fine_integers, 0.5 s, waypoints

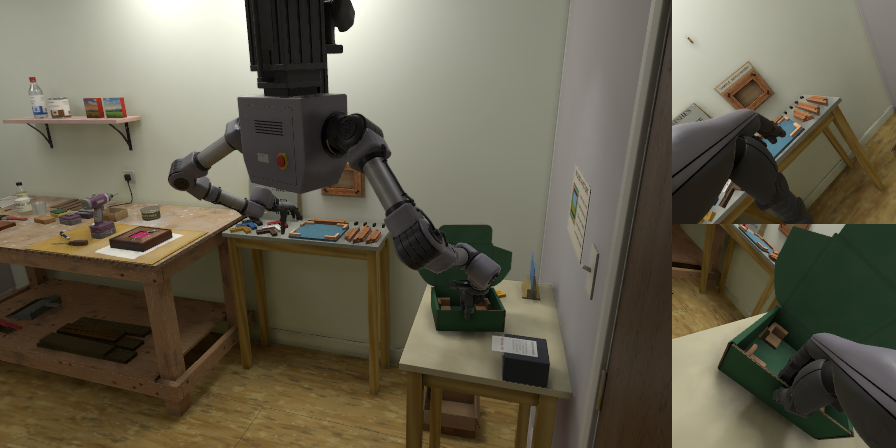R 299 -423 63, -1 0 -100, 75 66 -1, 0, tips 15 40 123, 21 52 125, 5 52 125, -12 42 56, -28 39 51. L 319 430 173, 26 4 -97, -95 -17 -26, 96, tips 15 12 123, 26 -105 124, 5 -106 125, -16 -106 122, -40 -102 103. Base. Camera -886 -1048 811, 67 67 -32, 70 -72 -4
29901,-42318,6298,-12967,-28583,94,0,1510,4031,12348,2087,5232,12508,500,5184,12480,-1172,4219,5571,-2757,3934,5105,31915,42993,17280,-22463,18838,-2505,9600,1503,1199,12308,2592,-10545,12443,500,-10622,12529,-1612,-10633,12168,-3973,-10205,10317,0,0,0

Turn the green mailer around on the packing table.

28254,-39139,6297,-20655,-23639,52,0,1916,6984,10826,1989,3637,11776,500,3635,11578,-1159,4223,5563,-2724,3902,5183,31930,43001,17292,-22458,18832,-2504,9600,1500,1194,12310,2591,-10540,12445,500,-10616,12531,-1612,-10632,12169,-3972,-10200,10319,-4,-25,-1
